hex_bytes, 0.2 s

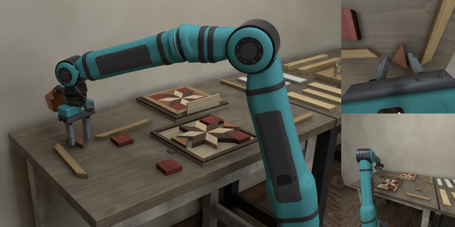R -294 593 1230, 0 100 0, -61 0 -79, 52. Base. Camera 615, 0 38 92, 100 0 0

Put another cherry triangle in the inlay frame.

8007FF7F9800800800E48800800800
